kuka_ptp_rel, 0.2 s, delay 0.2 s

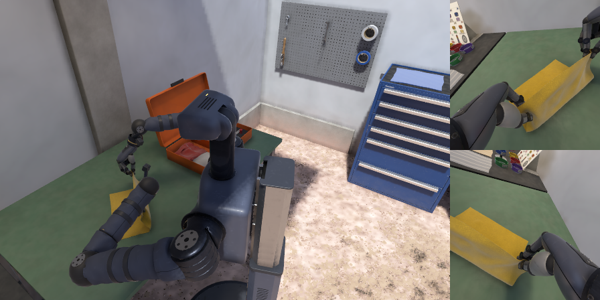R joints 80 64 -83 94 97 -60 -3, 545 -288 915, -21 7 -97, 82 55 -14, 0, tips 14 40 126, 25 49 125, 7 51 127, -10 43 56, -22 42 51. L joints 70 10 -84 117 41 -100 124, 413 -93 898, -6 -37 -93, -94 -29 18, 0, tips 15 -36 126, 24 -49 125, 7 -49 126, -10 -43 56, -22 -42 51. Torso joints 652. Base. Camera -98 662 1803, 17 -80 -58, -98 -21 1

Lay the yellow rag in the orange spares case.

R: PTP_REL {A1 0.94, A2 -4.92, A3 -1.43, A4 -5.73, A5 0.75, A6 -2.27, A7 -1.34}
L: PTP_REL {A1 -0.60, A2 1.72, A3 1.31, A4 -2.38, A5 2.29, A6 2.23, A7 -2.65}
SET_torso({t1 -1.2})
